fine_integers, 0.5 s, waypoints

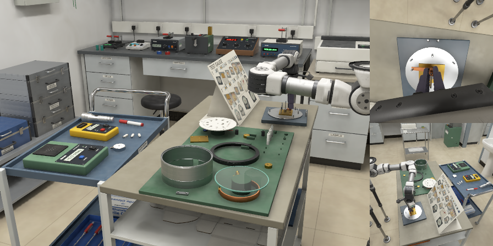R 521 -405 63, -7 -3 -100, -33 95 0, 10. Base. Camera 342 1399 632, 34 -87 -35, -93 -36 -2
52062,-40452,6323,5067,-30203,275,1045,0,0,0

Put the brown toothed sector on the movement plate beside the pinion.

52062,-40452,5323,5005,-29820,349,49,-30,-26,0
